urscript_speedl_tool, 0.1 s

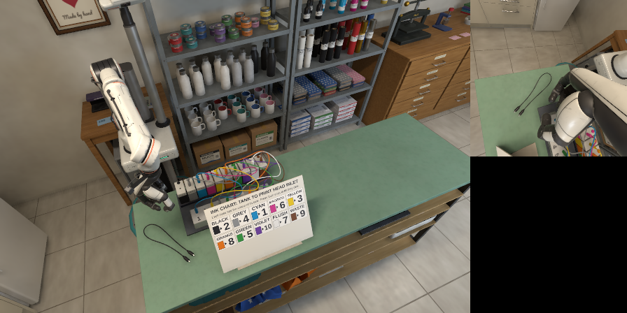R -324 835 529, 40 89 -23, -80 46 38, 17, tips 24 40 155, 24 94 157, 9 62 105, -14 57 94, -30 56 85. Base. Camera 1960, -5 73 69, 100 7 0

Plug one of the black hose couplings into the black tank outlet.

speedl(in_tool([0.065, 0.029, 0.043, -0.20, 0.44, -0.87]), a=5)
rq_move(224)
set_thumb([0.000, 0.000, 0.000])
set_index([0.000, 0.000, 0.000])
set_middle([0.000, 0.000, 0.000])
set_ring([0.000, 0.000, 0.000])
set_little([0.000, 0.000, 0.000])
set_base([0.000, 0.000, 0.00])
